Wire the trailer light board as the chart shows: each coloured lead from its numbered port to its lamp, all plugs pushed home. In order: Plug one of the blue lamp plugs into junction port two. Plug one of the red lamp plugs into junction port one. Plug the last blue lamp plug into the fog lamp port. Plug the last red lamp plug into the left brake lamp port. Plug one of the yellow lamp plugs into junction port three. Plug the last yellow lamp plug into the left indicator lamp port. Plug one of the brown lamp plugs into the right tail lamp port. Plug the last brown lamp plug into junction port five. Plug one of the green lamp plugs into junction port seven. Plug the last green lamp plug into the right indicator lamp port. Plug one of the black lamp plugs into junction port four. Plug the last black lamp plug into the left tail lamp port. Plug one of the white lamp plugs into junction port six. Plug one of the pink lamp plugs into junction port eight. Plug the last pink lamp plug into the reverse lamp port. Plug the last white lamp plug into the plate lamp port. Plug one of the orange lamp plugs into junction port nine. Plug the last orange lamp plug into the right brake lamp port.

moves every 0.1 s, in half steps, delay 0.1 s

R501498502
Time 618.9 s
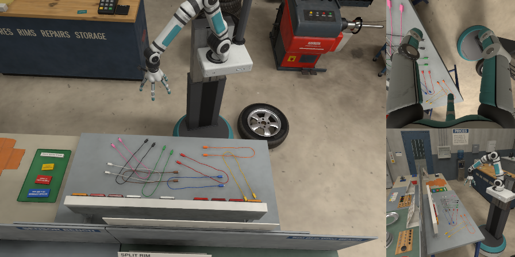C557 R455795517500600500597500523158t500410647i585472647m553573647r447573647l415472647e525672561

B503497497
B509489491
B518479482
B526469474
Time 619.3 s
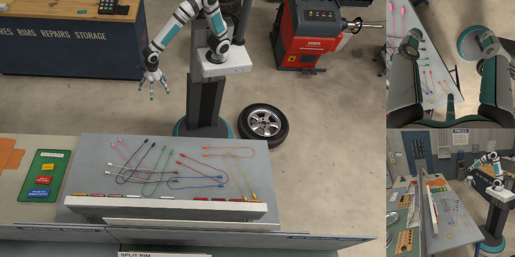C557 R451794516500600500598500520158t500410647i585472647m553573647r447573647l415472647e520672557

R494504489 B532461468
B535456464
B537454461
B537454461
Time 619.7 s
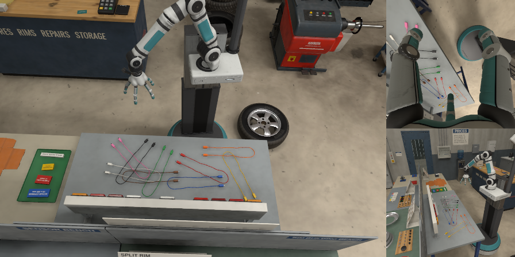C557 R427795507500600500600500509158t500410647i585472647m553573647r447573647l415472647e501672542

B534457464
B530463469
B524471475
B516481483
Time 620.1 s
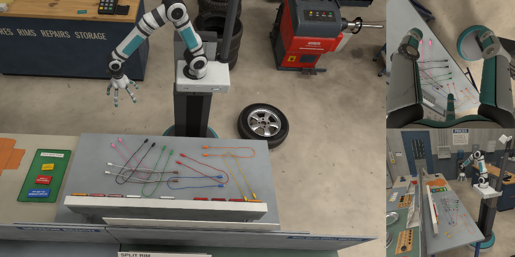C557 R405795502500600500600500499158t500410647i585472647m553573647r447573647l415472647e483672530

B507491492
hold
hold
hold
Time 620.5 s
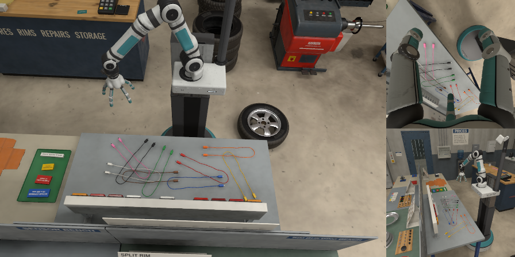C557 R403795503500600500600500498158t500410647i585472647m553573647r447573647l415472647e481672528

hold
hold
hold
hold
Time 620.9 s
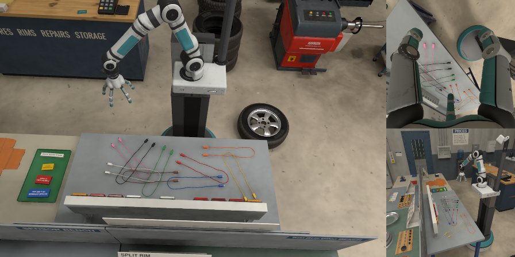C557 R402795502500600500600500498158t500410647i585472647m553573647r447573647l415472647e480672528

R490508485497504505500t500501500i499500500m499499500r501499500l501500500
R477518467496506511500t500504500i496501500m497496500r503496500l504501500
R466526450493510516500t500508500i493502500m496494500r504494500l507502500
R461532439488512520500t500510500i491503500m495493500r505493500l509503500
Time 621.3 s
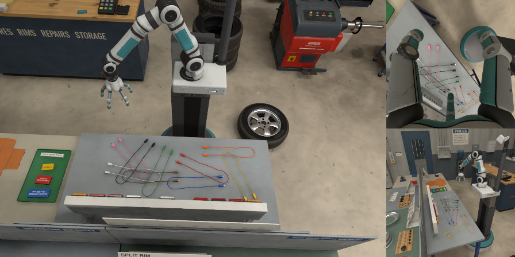C557 R397799495493600497600507493154t500415647i581473647m550569647r450569647l419473647e477674526

R460538429487514522500t500510500i490503500m494492500r506492500l510503500
R461540423485516523500t500508500i490504500m494491500r506492500l510504500
R465540419483516523500t500506500i490504500m494491500r506491500l510504500
R471540417480516522500t500505500i490504500m494491500r506491500l510504500
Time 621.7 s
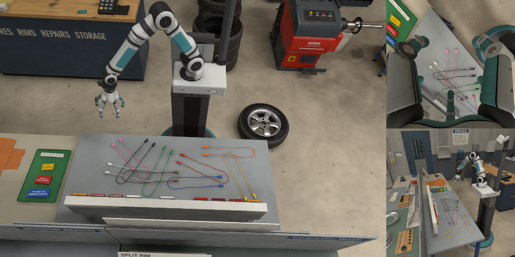C557 R388808478476596489596521480129t500426647i569478647m543558647r457559647l431478647e470678519

R477538414476514521500t500506500i490503500m493491500r506491500l510503500
R483536412474514519500t500506500i490503500m493491500r507491500l510503500
R489532413473514518500t500508500i489503500m493491500r507491500l511503500
R493528411473512518500t500508500i489503500m494491500r507491500l511503500
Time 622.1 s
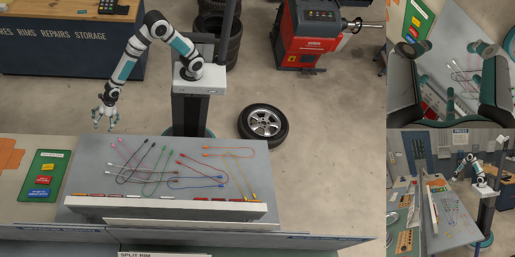C557 R383816458461589475589529466106t500434647i556482647m534547647r465548647l444482647e465684510

R499526412472512516500t500509500i489503500m493491500r507491500l511503500
R507522410469512513500t500509500i489504500m493491500r507491500l511504500
R517518409467508510500t500508500i489504500m493491500r507491500l511504500
R527516409465504509500t500509500i489504500m493490500r507490500l511504500
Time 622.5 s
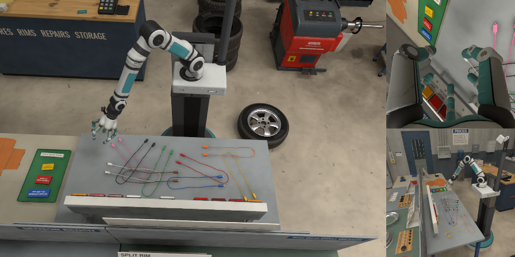C557 R383821438451578461583528452081t500445647i543486647m527537647r473537647l457486647e462691501

R537514411465502506500t500510500i489504500m493490500r507490500l511504500
R545514414467500499500t500511500i494502500m497495500r503495500l506502500
R555516419471496493500t500511499i494502499m497496499r503495499l506502499
R563516426471492491500t500511499
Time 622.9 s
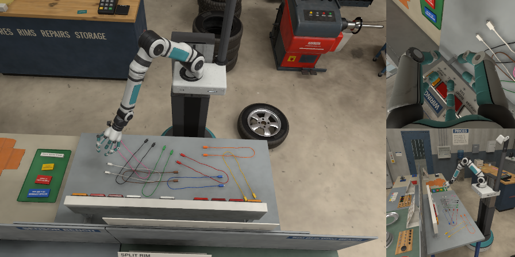C557 R393825418451567444583516446059t500458647i534489647m521529647r479529647l466489647e462697491

R571518432474490485500t500506500
R575520437477488483500t500505500i499500500m499499500r501499500l501500500
R577518442480488480500t500502499i496501499m498497499r502497499l504501499
R581518447483488477500t500507497i489504496m493490496r507490496l512504496
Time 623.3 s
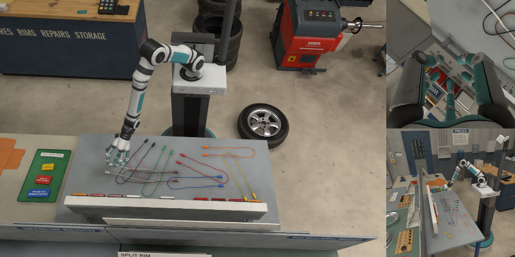C557 R409829403464561430587496452050t500466646i531490646m519527646r481526646l469490646e463701485

R583518450485488476500t500501500i499500500m500499500r501500500l501500500
R587518455485488476500t500504499i495502498m497496498r503496498l505502498
R588516459486486475500t500498502i506498502m504505502r496506502l493498502
R590514463489486472500m503504502r497504502
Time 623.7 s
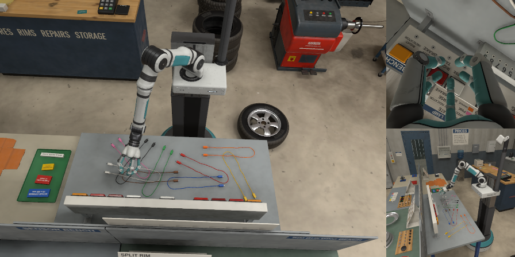C557 R429834392482558421589475461041t500469645i526492645m516522645r484522645l474492645e466706478

R589514466491486471500
R590514470494486471500
R591510475495484473500
R592510479497484471500
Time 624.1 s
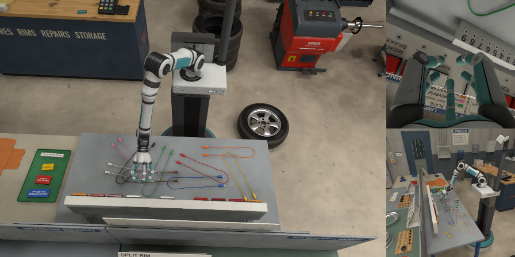C557 R449837385503556417584454472049t500467647i531490646m519526647r481526647l469490646e470709473

R594510481498486470500
R594508483500484469500
R592508490501484470500
R591506493504484471500
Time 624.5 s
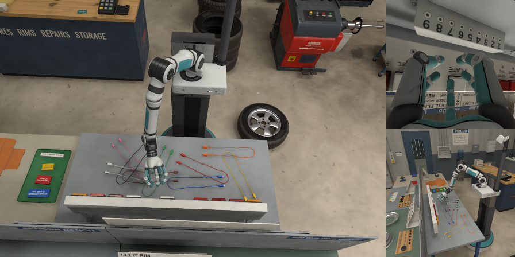C557 R471839381524553419574436481049t500467647i531490646m519526647r481526647l469490646e474713469

R591506496507484471500
R592506500508484472500
R590504504509482471500
R587504507512482471500
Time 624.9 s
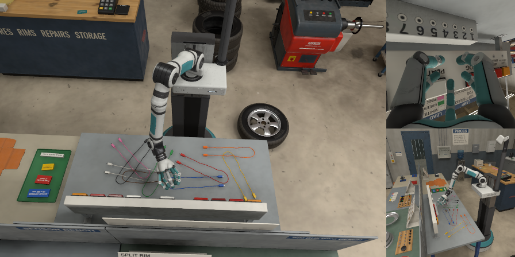C557 R492841380545550426561422484049t500467647i531490646m519526647r481526647l469490646e479716465

R587506510514482473500
R586506511515482474500
R581506515519482476500
R581508518520482478500
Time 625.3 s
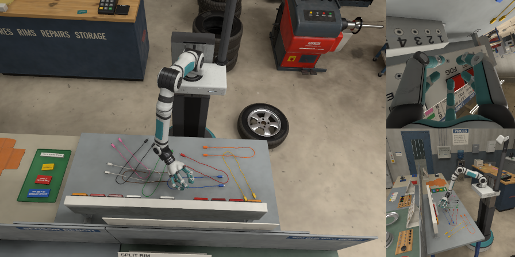C557 R512842383564548440546414481049t500467647i531490646m519526647r481526647l469490646e484719461

R578510520523482481500
R575514520525482484500
R572516520527482485500
R567518520529482488500
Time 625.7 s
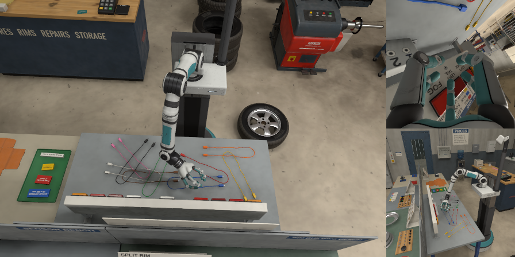C557 R529846387577548458538413469049t500467647i531490646m519526647r481526647l469490646e490724457

R562524518532482494500
R561526513531484497500
R557530509533484501500
R552530500532484507500
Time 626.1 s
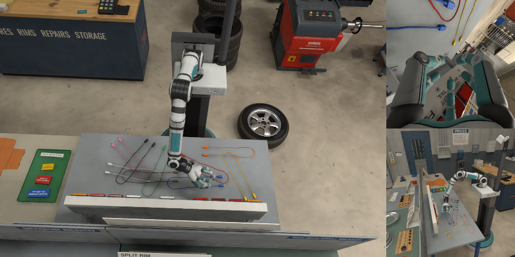C557 R543852391582554481541421454049t500467647i531490646m519526647r481526647l469490646e498730453

R548530491529488509500
R540530485523492512500
R531524481518494511500
R521516482513496510500
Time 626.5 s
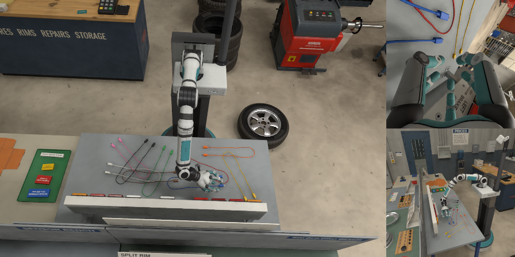C557 R552859388578562498551435443049t500467647i531490646m519526647r481526647l469490646e505739451

R509508489
R502500499501500502500
hold
hold
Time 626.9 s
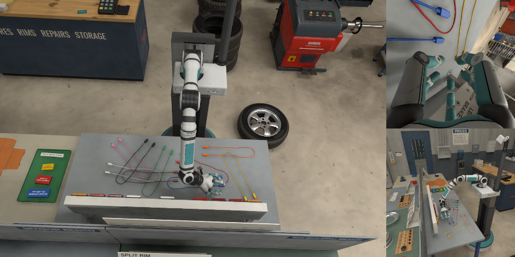C557 R554861386577564501553438442049t500467647i531490646m519526647r481526647l469490646e507741450

R498498501
hold
R505502509500498500500
R513512521
R521524534500498500500
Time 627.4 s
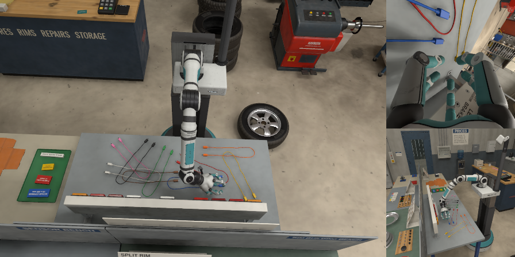C557 R555862388577564502553438442049t500467647i531490646m519526647r481526647l469490646e508741450

R528536542500496500500
R525544539
R518546527500498500500
R507536515t500503500i498500500m499498500r501498500l502501500
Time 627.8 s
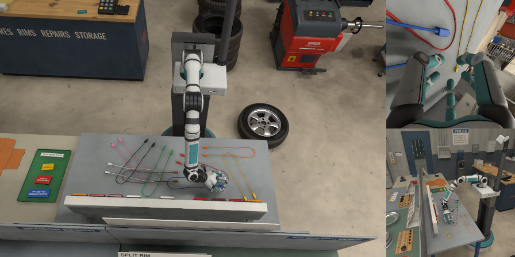C557 R561872396576564504555438443049t500467647i531490646m519526647r481526647l469490646e511746450

R501526507t500505498i494502498m496494497r504494497l506502498
R497516503t500501500i500500501m499499500r501499500l501500500
R497510503t500503500i498501500m498498500r502498500l502500500
R496506501t500506501i496501501m497496501r503496501l504501501
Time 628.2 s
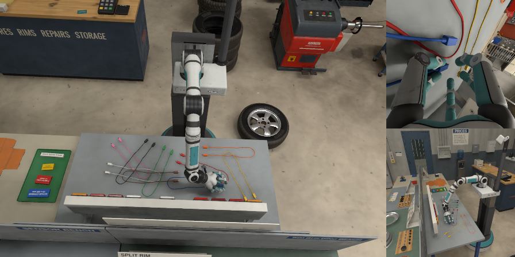C557 R561876396576564504555438443043t500470646i529491646m517524646r483524646l472491645e511750449

R496506501t500509500i492503500m495493500r505493500l507502501
R497504503t500511500i490503500m493491500r506491500l509502501
Rt500510500i489504500m493491500r506491500l510502501
R497500503t500505497i493502496m496495496r504494496l507501496
